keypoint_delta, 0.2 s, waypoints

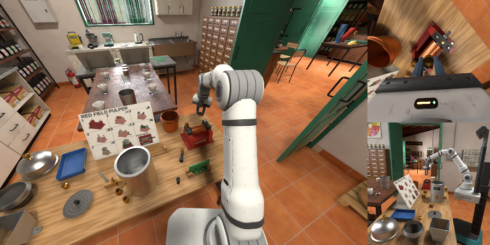R 108 498 656, -3 100 4, 92 4 -39, 25. Base. Camera 719, 0 66 75, 100 0 0

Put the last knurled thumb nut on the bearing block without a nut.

R530521525528502482484499508 B500500500
